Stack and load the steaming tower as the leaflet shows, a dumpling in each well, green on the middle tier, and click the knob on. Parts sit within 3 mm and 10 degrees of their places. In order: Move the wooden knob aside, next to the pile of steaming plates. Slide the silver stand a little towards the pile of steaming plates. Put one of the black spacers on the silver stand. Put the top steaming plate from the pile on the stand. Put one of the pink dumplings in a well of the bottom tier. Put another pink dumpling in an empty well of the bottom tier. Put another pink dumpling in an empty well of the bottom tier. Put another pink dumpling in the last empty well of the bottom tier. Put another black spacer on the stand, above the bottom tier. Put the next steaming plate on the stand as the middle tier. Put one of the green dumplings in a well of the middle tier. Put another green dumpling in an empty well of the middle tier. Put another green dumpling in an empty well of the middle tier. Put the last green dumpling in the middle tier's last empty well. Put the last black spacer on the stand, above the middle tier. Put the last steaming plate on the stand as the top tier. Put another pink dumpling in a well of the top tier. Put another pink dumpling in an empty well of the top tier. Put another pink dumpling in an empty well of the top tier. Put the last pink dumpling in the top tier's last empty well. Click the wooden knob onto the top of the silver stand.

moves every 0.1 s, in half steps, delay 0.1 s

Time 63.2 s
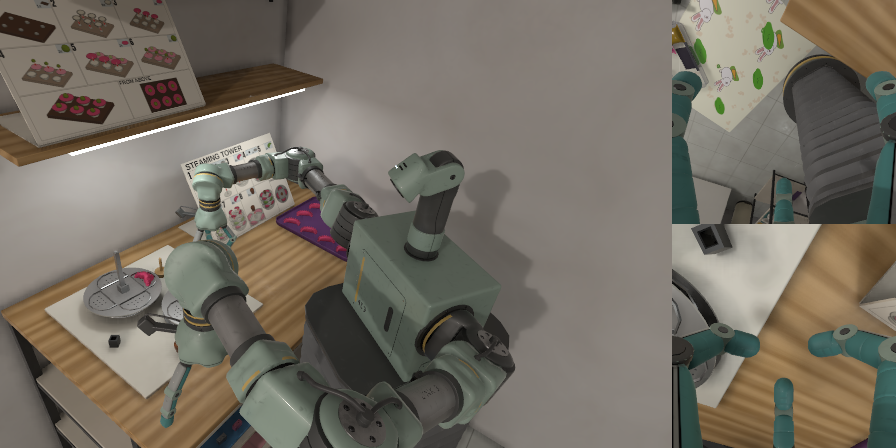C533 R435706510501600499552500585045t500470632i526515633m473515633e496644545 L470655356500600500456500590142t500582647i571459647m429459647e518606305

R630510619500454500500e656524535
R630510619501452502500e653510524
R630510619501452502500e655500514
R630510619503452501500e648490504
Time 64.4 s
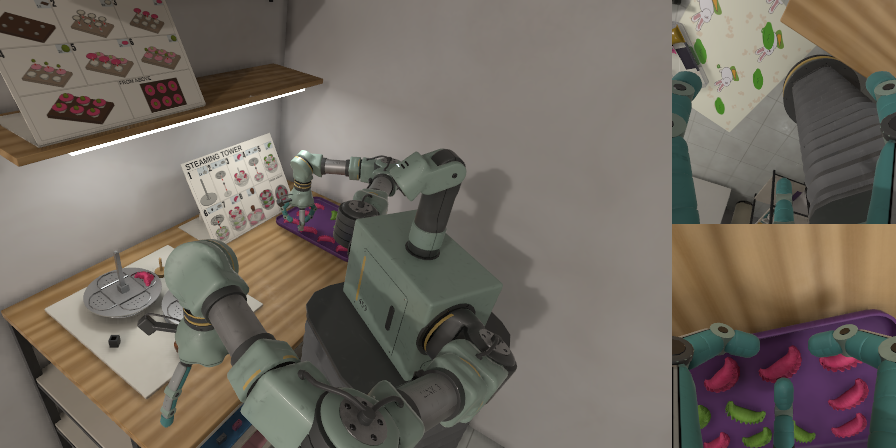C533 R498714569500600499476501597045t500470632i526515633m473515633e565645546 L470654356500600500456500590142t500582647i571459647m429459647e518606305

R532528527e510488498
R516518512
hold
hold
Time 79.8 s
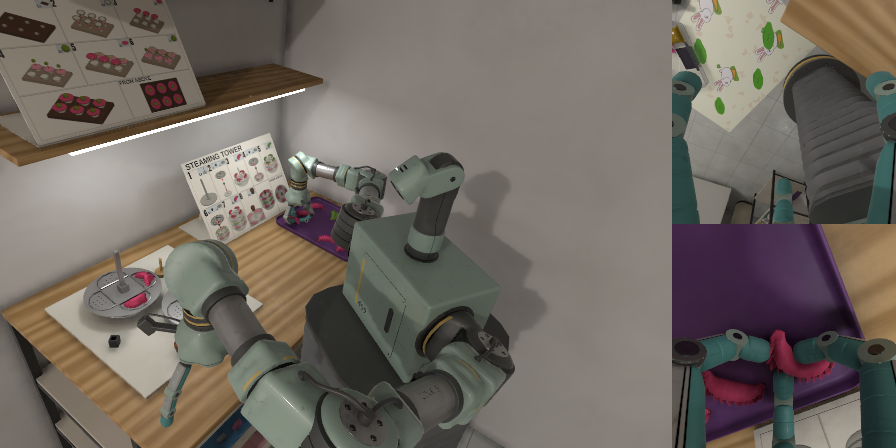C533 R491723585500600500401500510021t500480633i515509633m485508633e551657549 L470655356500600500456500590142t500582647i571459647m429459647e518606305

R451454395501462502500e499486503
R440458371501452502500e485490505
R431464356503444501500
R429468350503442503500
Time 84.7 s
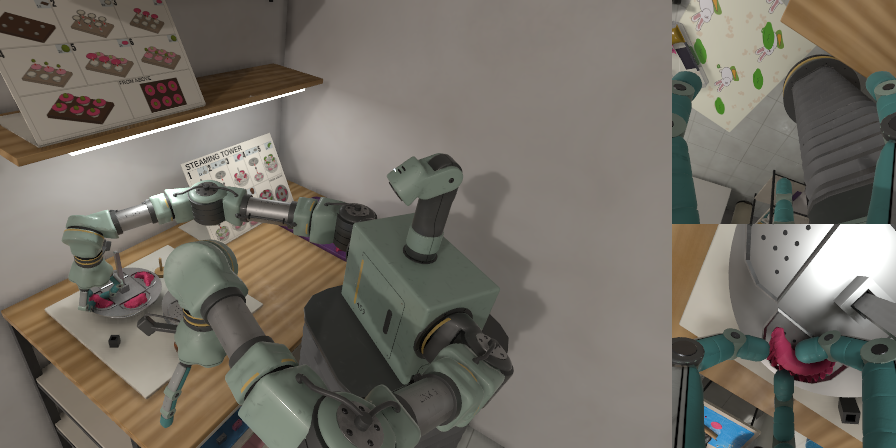C533 R371711449487599509587515454028t500476633i518511633m482510633e442643474 L470655356500600500456500590142t500582647i571459647m429459647e518607306

Rt500495500
R504494500
R504482500t500499499
R506466499m499501500
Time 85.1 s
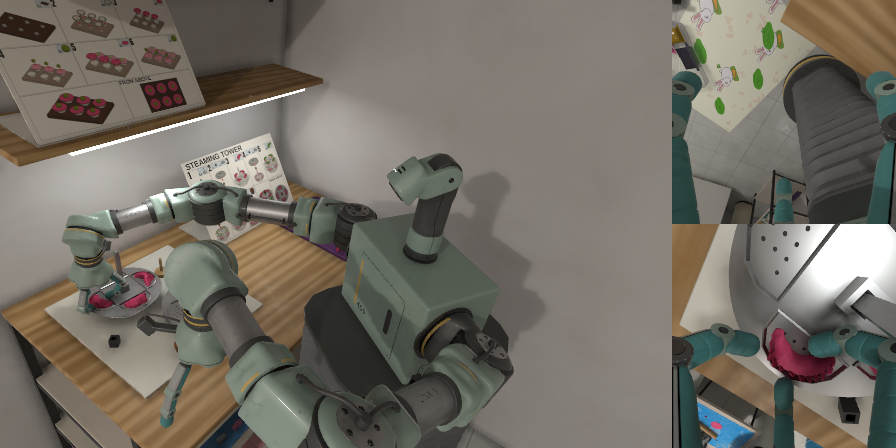C533 R371711449487599509587515454045t500469633i526516633m474515633e442642474 L470655356500600500456500590142t500582647i571459647m429459647e518607306

R525454491503504501500
R547452483508510503500
R581460479513518505500
R607468481517526508500
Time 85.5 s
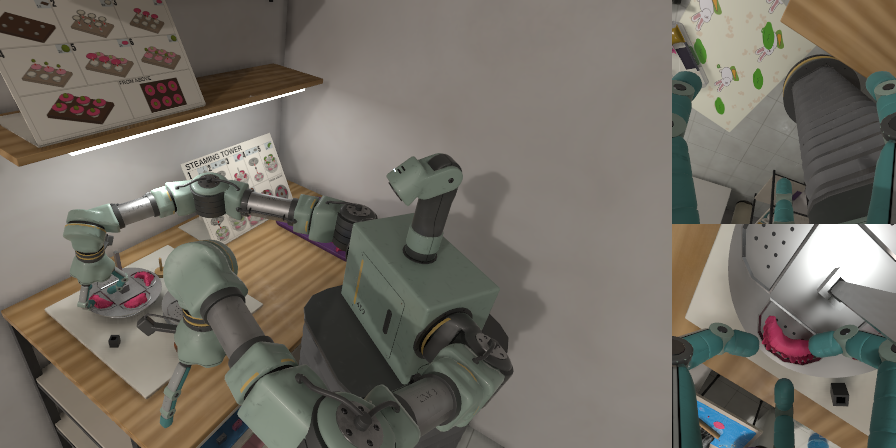C533 R375705447487598512586517451046t500469633i526516633m473516633e442639477 L470655356500600500456500590142t500582647i571459647m429459647e518607306

R631478490515534509500
R648486508513542510500
R659492532509546511500
R661498555505550511500
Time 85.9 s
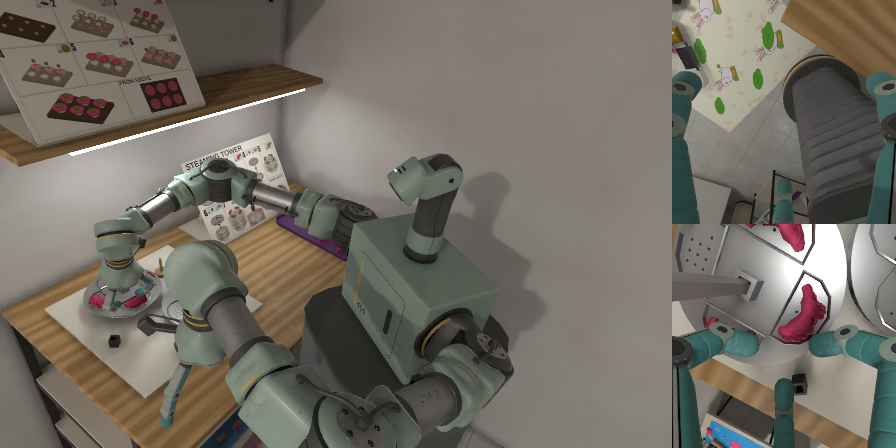C533 R395701446485596523574526438046t500469633i526516633m473516633e445633488 L470655356500600500456500590142t500582647i571459647m429459647e518607306

R657502572500550511500
R650504586495550509500e553510610
R644506598492548506500e566514617
R638508607486546504500
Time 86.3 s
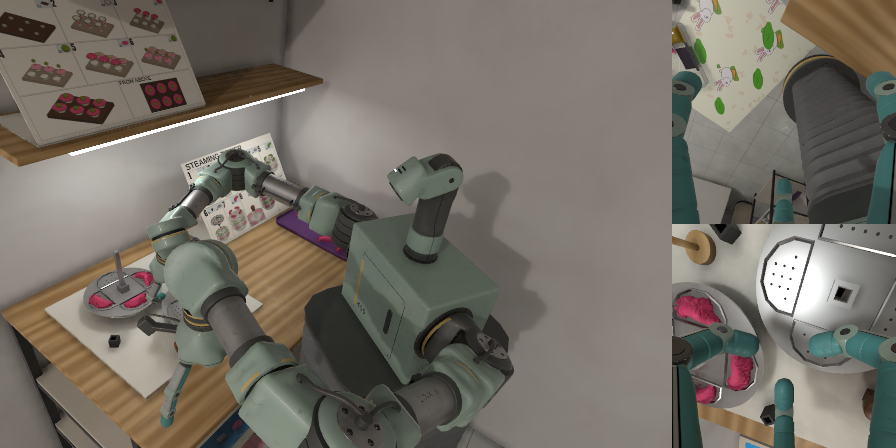C533 R423702460485595526549530418046t500469633i526516633m473516633e455634510 L470655356500600500456500590142t500582647i571459647m429459647e518607306

R634508613483546501500
R627510618479544498500
R625508622479544496500
R619508624479542496500e672542625
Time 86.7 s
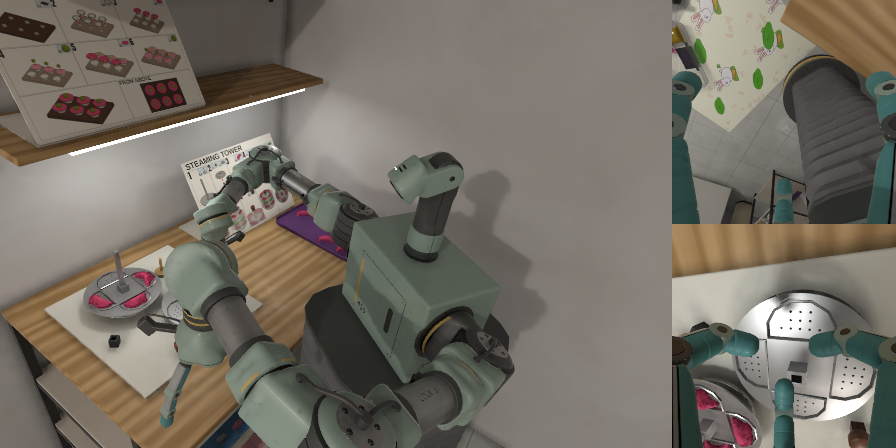C533 R442704476490597520529522407046t500469633i526516633m473516633e469638527 L470655356500600500456500590142t500582647i571459647m429459647e518606305

R617508625480542496500e689548610
R616510628480542496500e707554591
R616510628482542495500
R614510629482542495500
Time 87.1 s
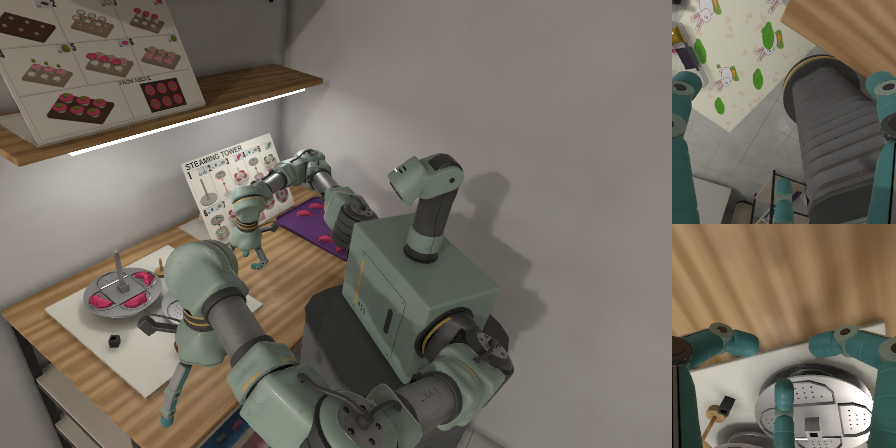C533 R461706496495599510506510401046t500469633i526516633m473516633e500645546 L470655356500600500456500590142t500582647i571459647m429459647e518607305

R614510629487540495500
R613510629489542496500e709520501
R613510629492542497500e691512482
R613512629494542496500e679506470
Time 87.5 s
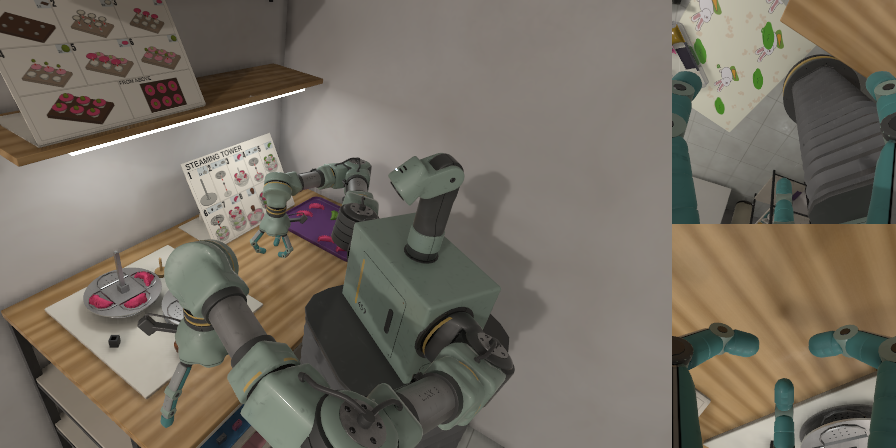C533 R480708517499600502483502401046t500469633i526516633m473516633e537651552 L470654356500600500456500590142t500582647i571459647m429459647e518607305

R602512616497536497500e647498465
R582508590499528498500
R559506563502520499500
R544504548502516499500
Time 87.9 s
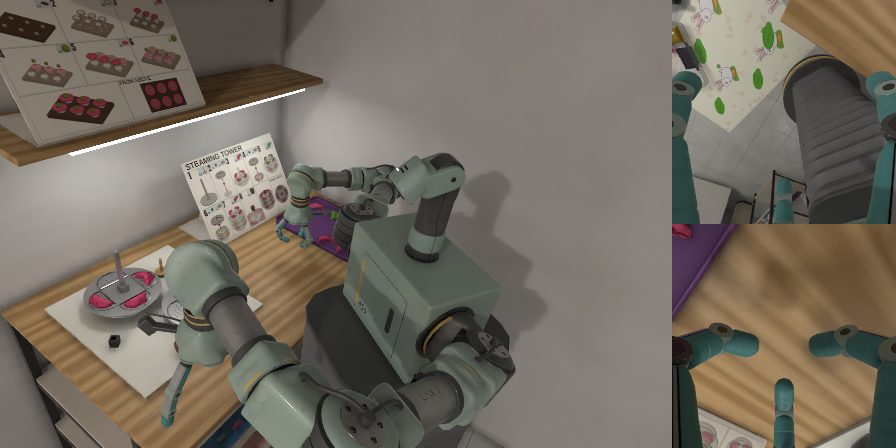C533 R496710535500600499464499407046t500469633i526516633m473516633e564651546 L470654356500600500456500590142t500582647i571459647m429459647e518607306

R539502544502514499500
R537502543500512500500e529438491
R542504545500514500500e513366494
R545506548500516500500e495316494
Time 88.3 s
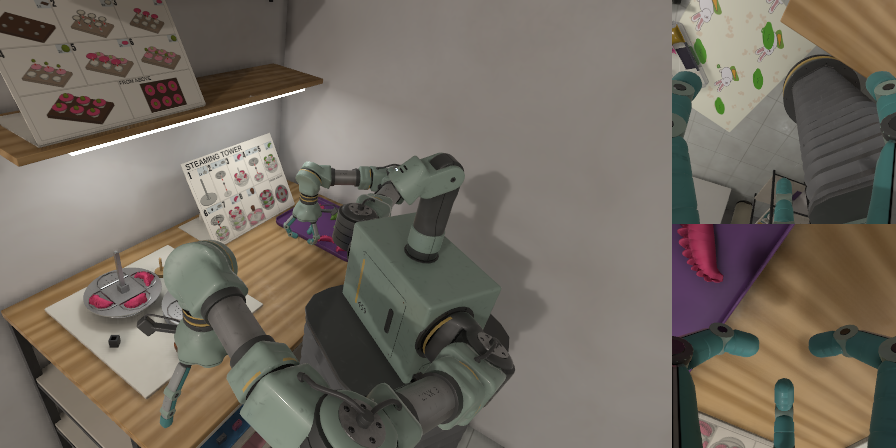C533 R502711542501600500457500410046t500469633i526516633m473516633e572649543 L470655356500600500456500590142t500582647i571459647m429459647e518607306

R550506552500518500500e479314487
R552506558501518502500e468348483
R555510563501520502500e468388483
R560516570502520504500e476426486
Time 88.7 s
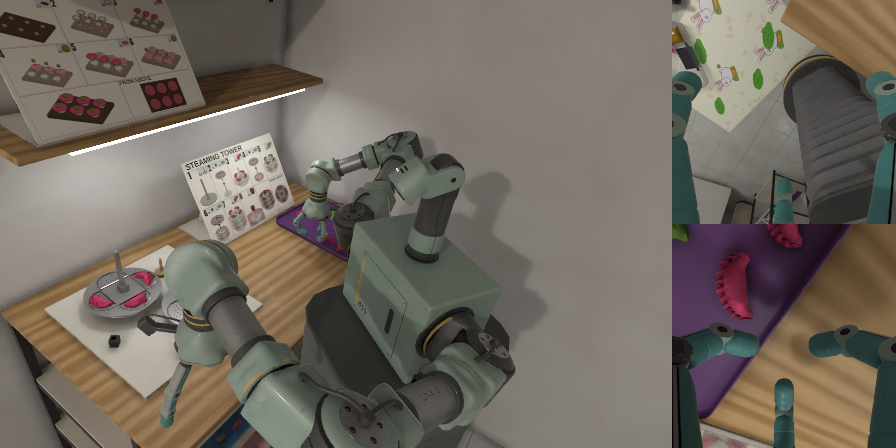C533 R510713551502600499449500414046t500469633i526516633m473516633e570620542 L470655356500600500456500590142t500582647i571459647m429459647e518607306

R559522568502520504500e485458491
R548528553e482478499
R533528534501508502500e478492505
hold
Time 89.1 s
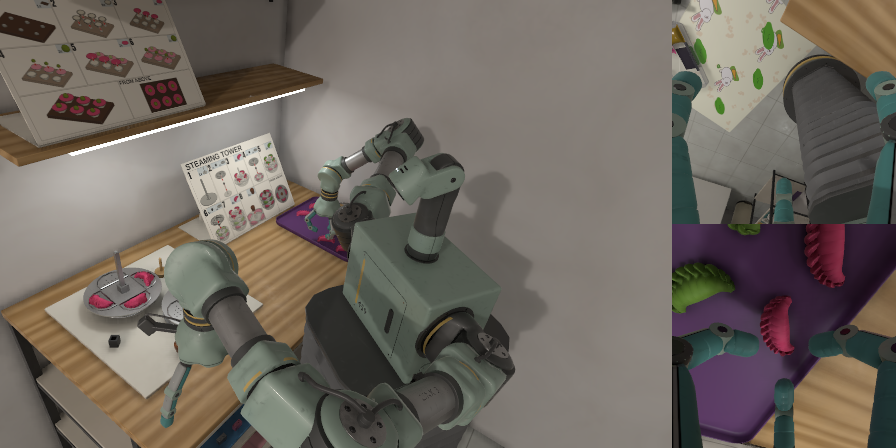C533 R519717561500600500440500420046t500469633i526516633m473516633e567611540 L470655356500600500456500590142t500582647i571459647m429459647e518607306

R507508506
hold
hold
hold
hold
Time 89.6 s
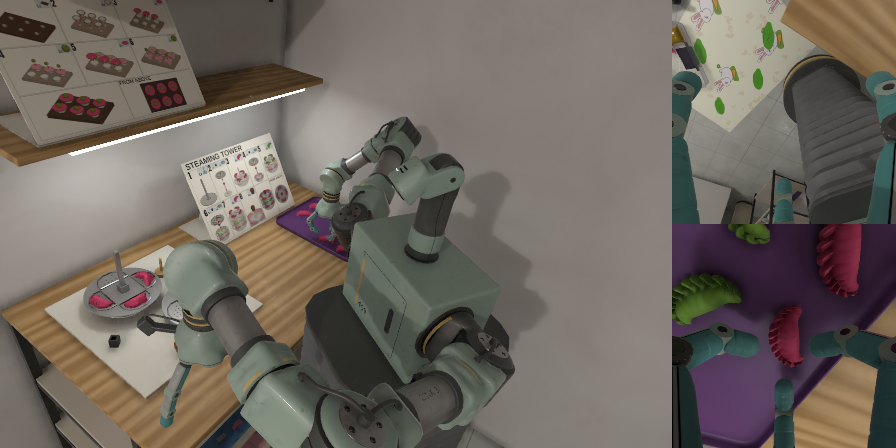C533 R520719562500600500439500420046t500469633i526516633m473516633e565610540 L470655356500600500456500590142t500582647i571459647m429459647e518607306

hold
R499498498
hold
hold
hold
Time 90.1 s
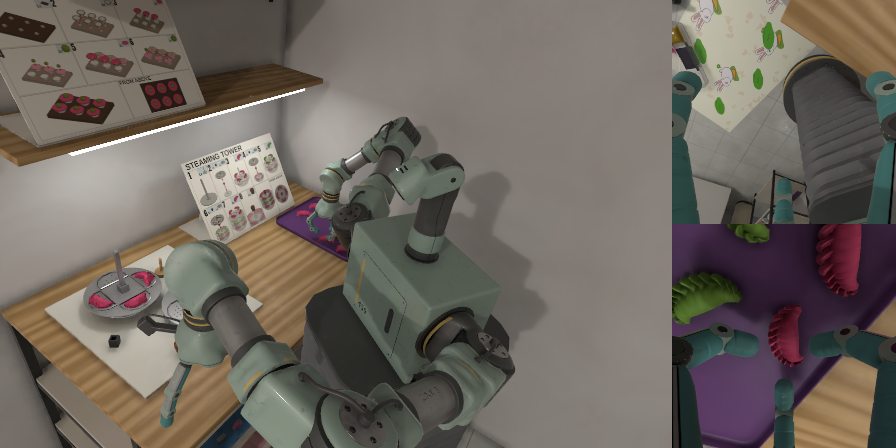C533 R520719562500600500440500420046t500469633i526516633m473516633e565610541 L470655356500600500456500590142t500582647i571459647m429459647e518607306

R500510500500502500500e481500506
R497524499e466502513
R496532500e461506515
R497530499e464506514
R500520500
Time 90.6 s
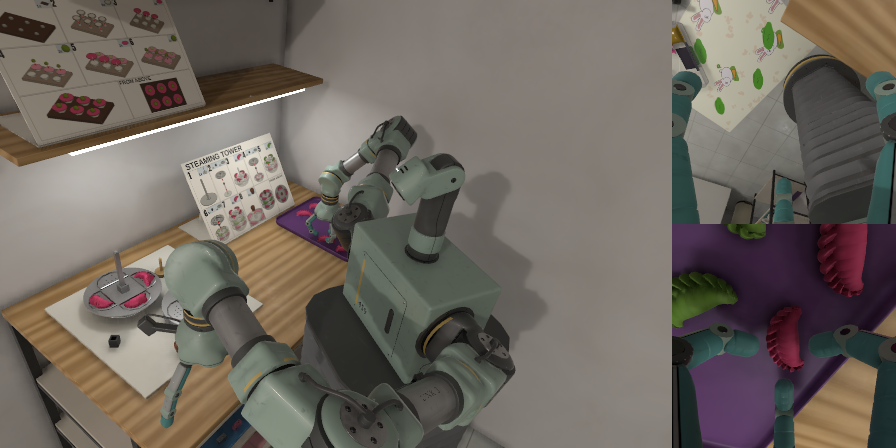C533 R519722562500600500439500421046t500469633i526516633m473516633e561610542 L470655356500600500456500590142t500582647i571459647m429459647e518607306

hold
hold
hold
hold
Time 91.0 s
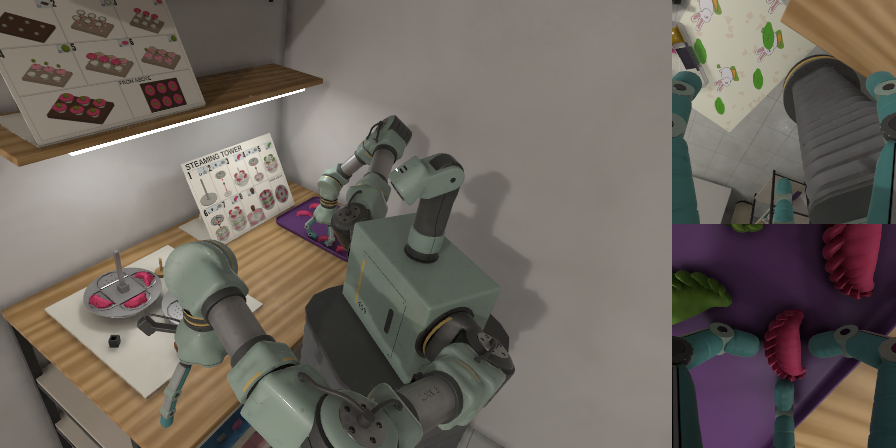C533 R519725562500600500439500421046t500469633i526516632m473516632e558611543 L470655356500600500456500590142t500582647i571459647m429459647e518607306

hold
Rm500499500
R503500501i501499500
Rt500501500m500499501
hold
Rm500500501
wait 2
Rt500506500i493496500m507496500
Ri490495500m509495500
Rt500505500m506497500
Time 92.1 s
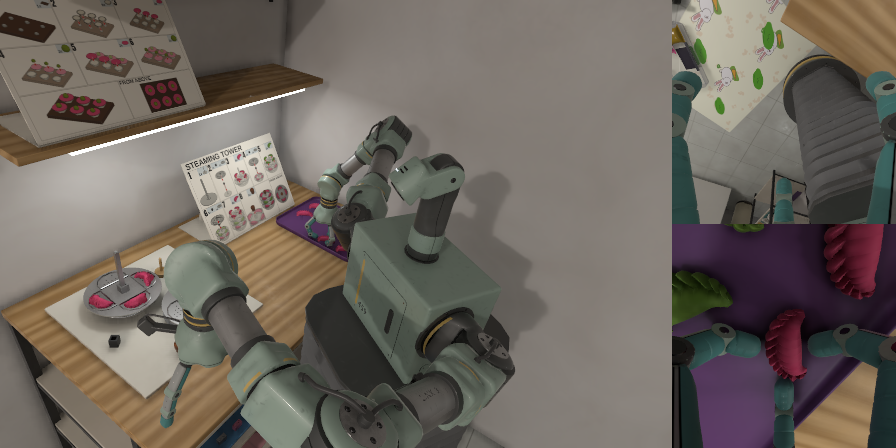C533 R519725562500600500439500421042t500471632i526514632m475514632e558611543 L470655356500600500456500590142t500582647i571459647m429459647e518607306

Rt500503500i496498500m504498500
Ri498499500m503498500
Rt500503500
Rt500504500
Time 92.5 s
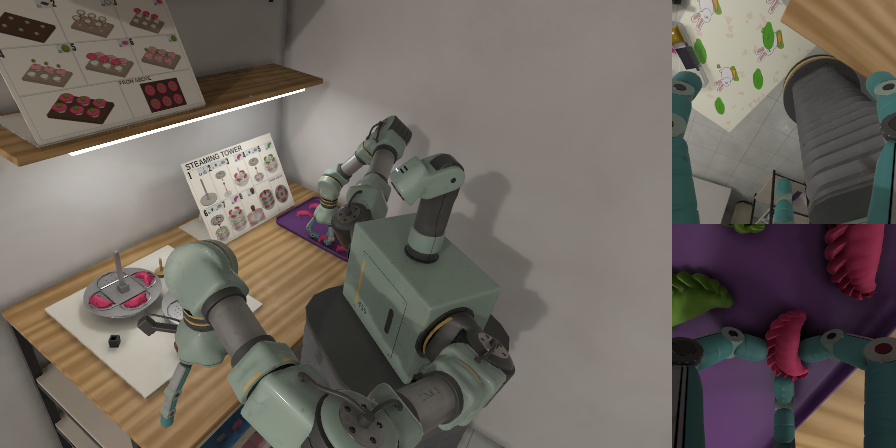C533 R519725563500600500439500421028t500477632i518510632m482511632e558611543 L470655356500600500456500590142t500582647i571459647m429459647e518607306

Rt500501499i497499499m502499499
Rt500501499i495497498m504498498
Rt500501499
R501490497
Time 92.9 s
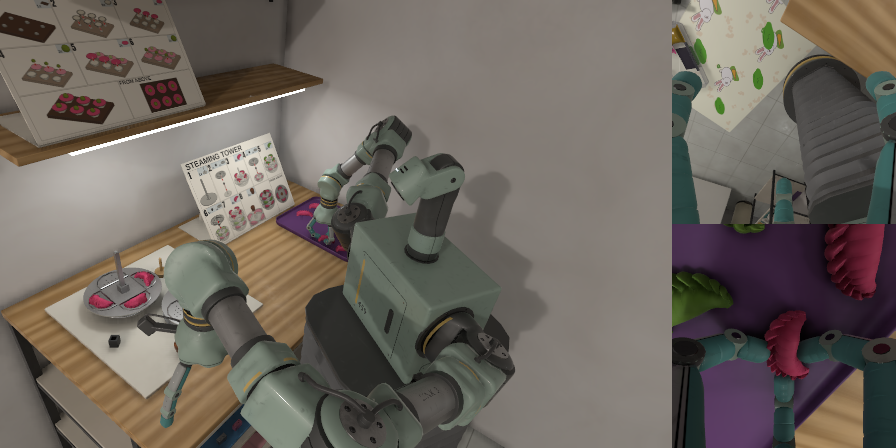C533 R519725562500600500439500421023t500479632i516510632m484509632e558611543 L470655356500600500456500590142t500582647i571459647m429459647e518607306

R500472496t500502500m503498499
R486458489500498500500i497499499e478458490
R463450475501494502500e460450489
R431452454501488502500m502499500e440452494
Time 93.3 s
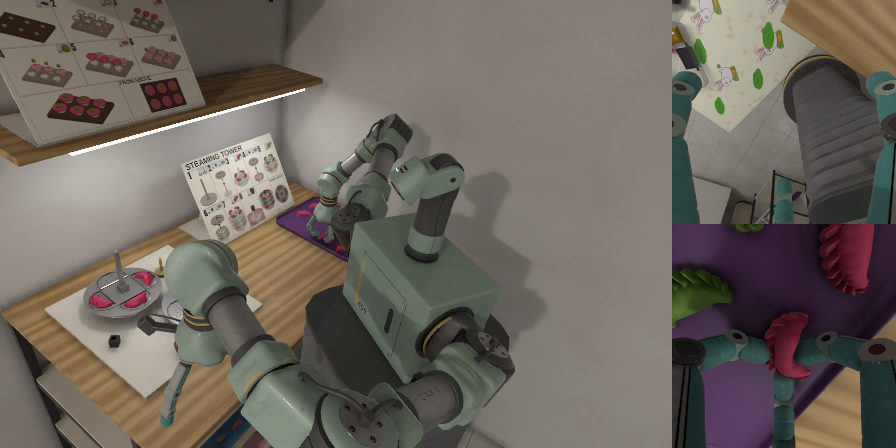C533 R518722562500600500439500421019t500480632i514508631m486508631e558608542 L470655356500600500456500590142t500582647i571459647m429459647e518607306

R401456435500482504500i499499500m501500500e431464498
R379460420500476504500t500501500m501500500e420476503
R369466414498474505500i500500501
R365470409498472505500
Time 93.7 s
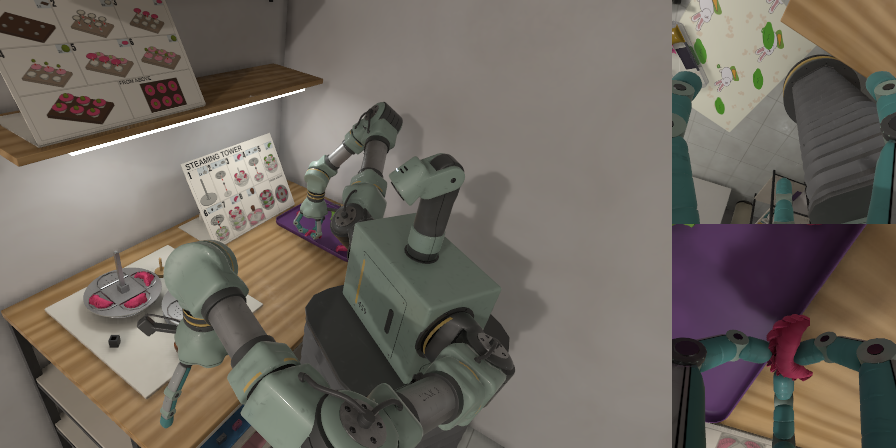C533 R504715553499600500446499416019t500480632i514508632m486508632e547601542 L470655356500600500456500590142t500582647i571459647m429459647e518607306

R365474409498472505500
R363476410498472505500
R363476410500472504500e400526507
R363478408499472507500
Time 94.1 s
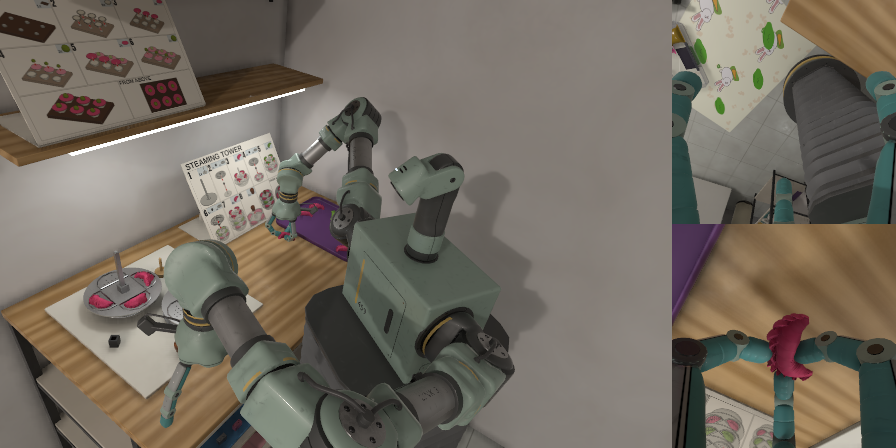C533 R481711539497600499460498408019t500481632i515508633m486508632e532601543 L470655356500600500456500590142t500582647i571459647m429459647e518607306

R363478408499472507500
R363480408499474507500m500500501
R363480410498474505500
R363482410498474505500
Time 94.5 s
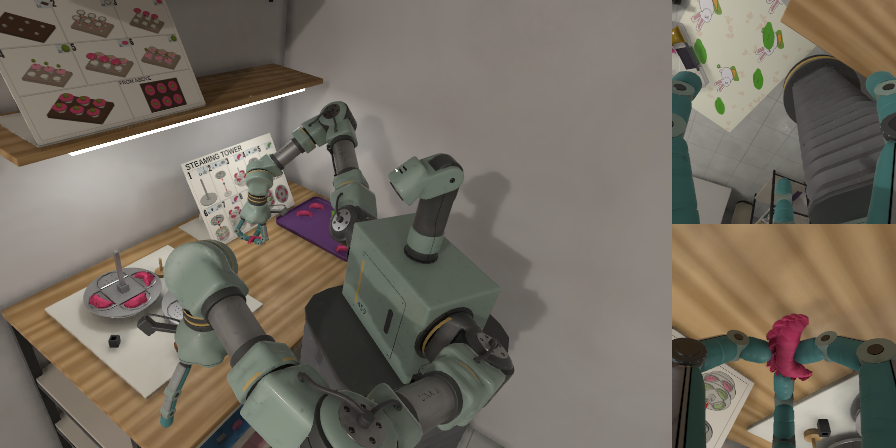C533 R457708525494600498475497403019t500481632i515508633m486508632e515607544 L470655356500600500456500590142t500582647i571459647m429459647e518607306

R362482411498472505500
R363484410501472506500e391626487
R367484413501474506500e392660478
R371486417501476506500e393700462
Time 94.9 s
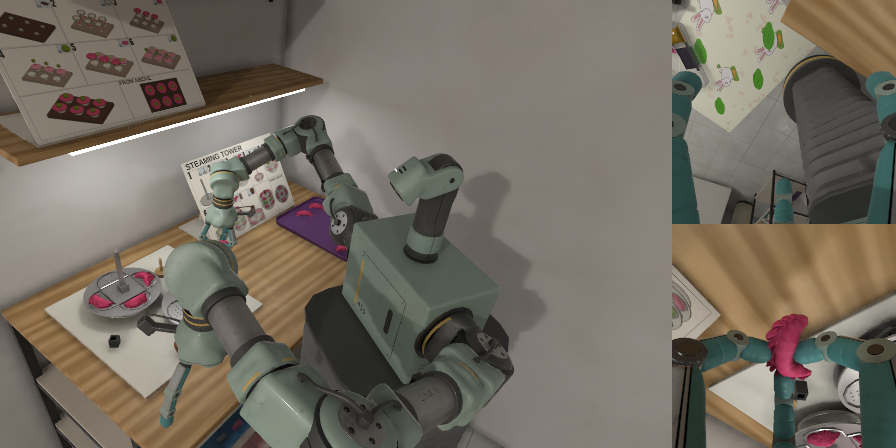C533 R434705511492600497491496400019t500481632i515508633m486508633e497621543 L470655356500600500456500590142t500582647i571459647m429459647e518607306

R375488422501478506500e389704433
R376490419499478507500
R371490413501476506500
R366490406503472507500e376562369
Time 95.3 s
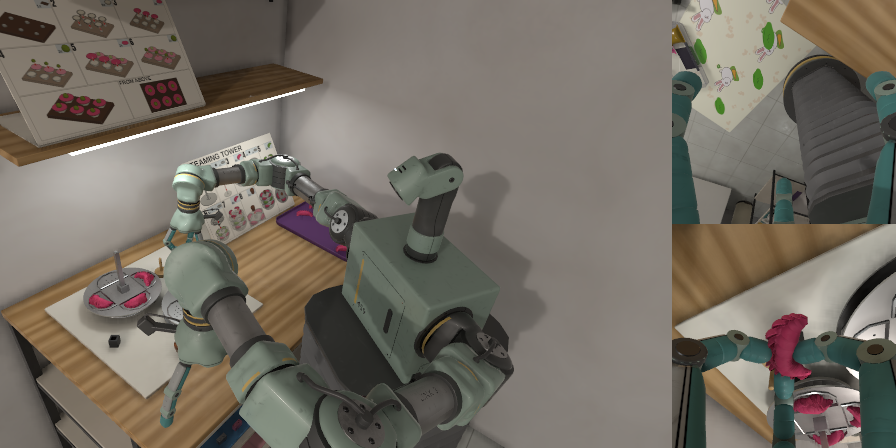C533 R412704498490599495505496400019t500481632i515508633m486508633e480652535 L470655356500600500456500590142t500582647i571459647m429459647e518607305

R363492404506472508500e380518363
R364494405507472510500e391484365
R369498412507474510500e403468361
R379502420507476510500e416460360
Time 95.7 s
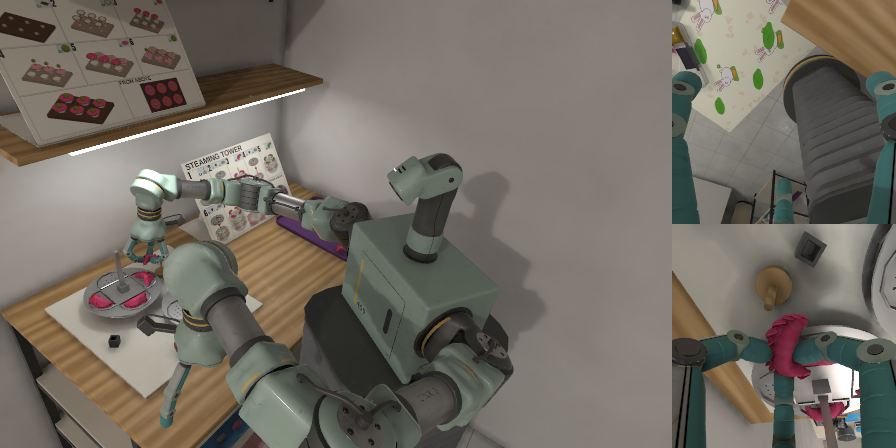C533 R389704483488599494520497402019t500481632i514508632m486508633e460659514 L470655356500600500456500590142t500582647i571459647m429459647e518607305

R398508434507480510500
R422516447507486510500
R451526469
R476530486
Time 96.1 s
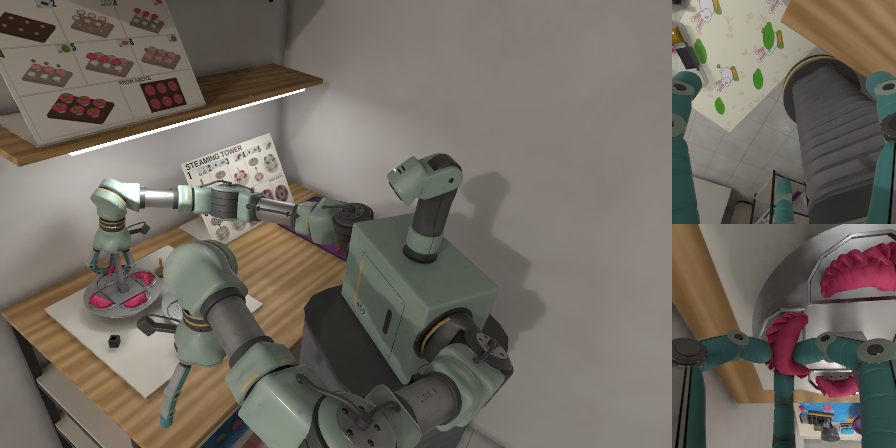C533 R369707470485599496533501406019t500481632i514508632m486508633e447654490 L470655356500600500456500590142t500582647i571459647m429459647e518607305

R492522497502498504500
hold
hold
hold
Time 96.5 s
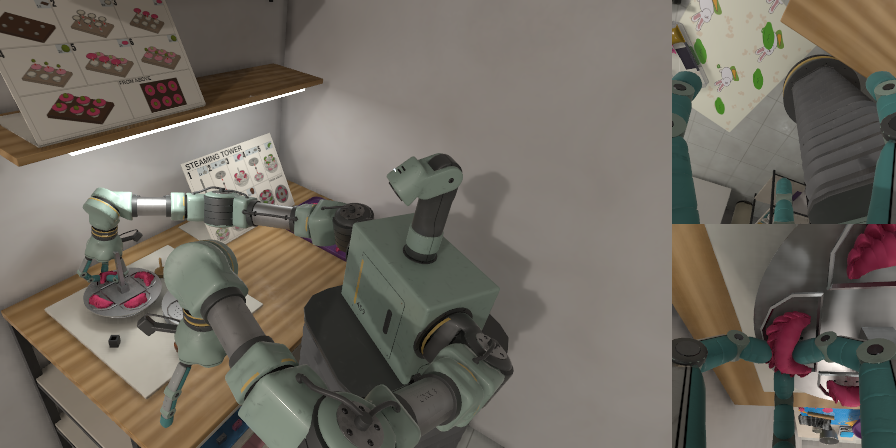C533 R367711469483599496534502406019t500481632i514508632m486508633e446655488 L470655356500600500456500590142t500582647i571459647m429459647e518607306

hold
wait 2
R507494501
hold
hold
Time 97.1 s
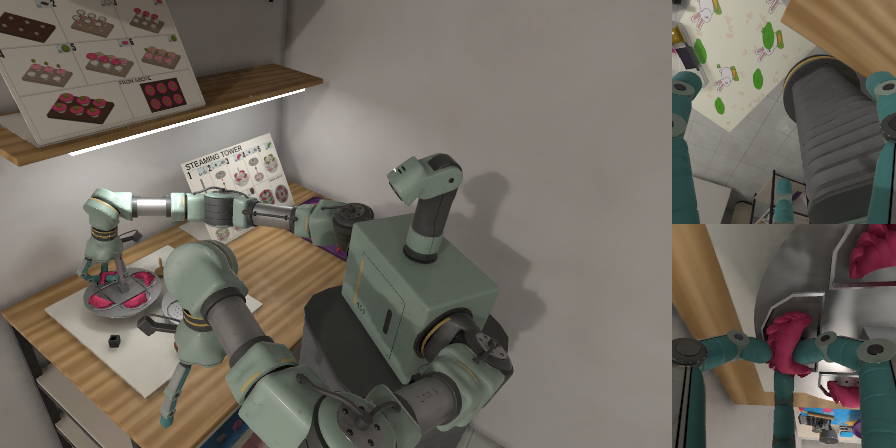C533 R367711469483598496534503406019t500481632i514508632m486508633e446655488 L470655356500600500456500590142t500582647i571459647m429459647e518607305

hold
hold
Rt500499500i501501500m499500499
Rt500494501i506504501m494503500
Rt500490501i511506500m489506500
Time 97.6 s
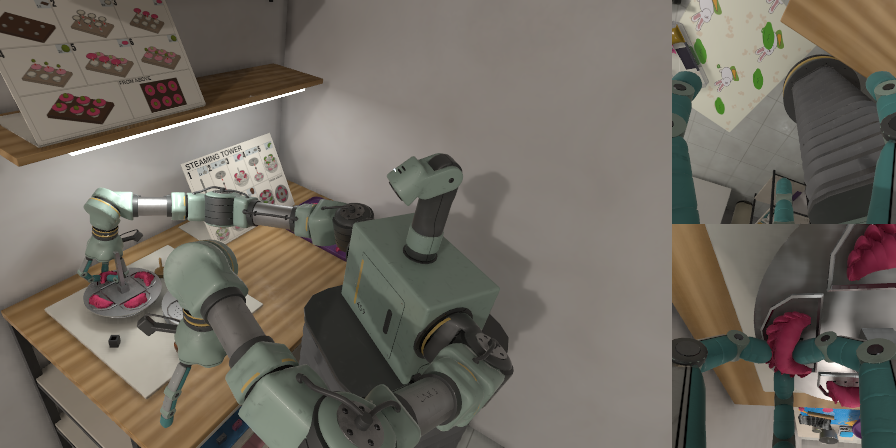C533 R367711469483598497534503406019t500481632i515508633m486508633e446655489 L470655356500600500456500590142t500582647i571459647m429459647e518607305

Rt500490501i511506500m489507500
hold
Ri503502500
R504484498t500500499
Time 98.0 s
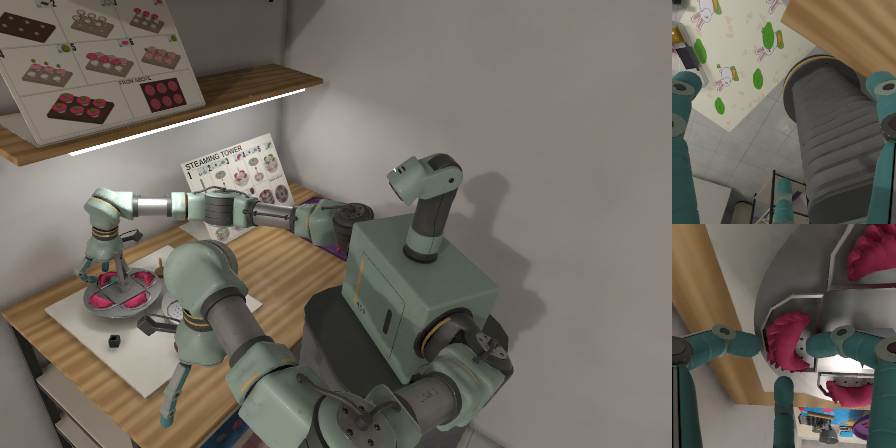C533 R367711469483598497534503406043t500470633i525514633m475515633e446655489 L470655356500600500456500590142t500582647i571459647m429459647e518607305

R504464498i501501500
R501452493501490502500
R495450485502476505500
R490458474506456508500
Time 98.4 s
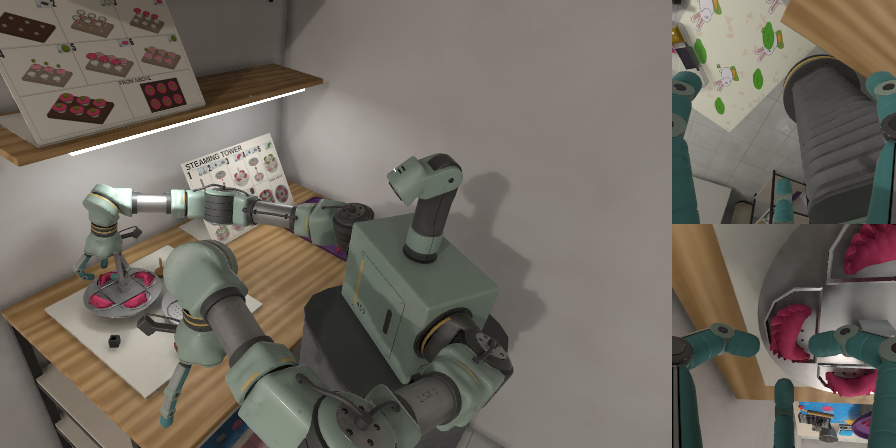C533 R367707469483598496535503406046t500469633i527515633m473516633e446653489 L470655356500600500456500590142t500582647i571459647m429459647e518607305

R486466463509438509500
R487474456515424509500
R490480452521418508500
R495484450525414506500
